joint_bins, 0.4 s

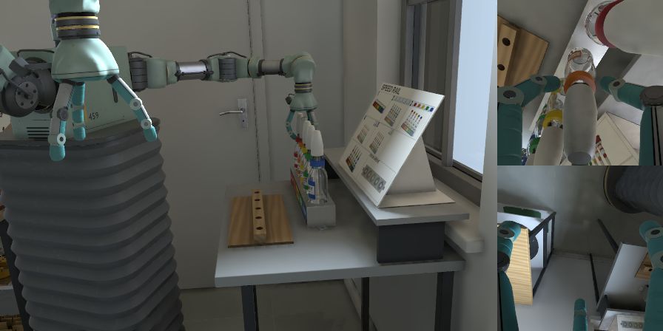R joints -14 134 15 116 -76 83 97, 378 -358 400, 0 0 -100, 0 100 0, 142, tips 0 -82 147, 71 41 147, -71 41 147. L joints 85 66 -86 72 -127 108 50, 500 540 216, 0 0 -100, 19 98 0, 54, tips 0 35 146, 30 -18 146, -30 -17 146. Torso joints 447. Base. Camera 828 -875 516, -35 90 -27, 94 34 -7

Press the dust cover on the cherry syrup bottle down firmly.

128 128 128 128 128 128 128 255 128 128 128 128 128 128 128 128 128 122 128 129 128 130 122 131 97 128 128 128 128 128 128 128 128 128 128 128 128 128
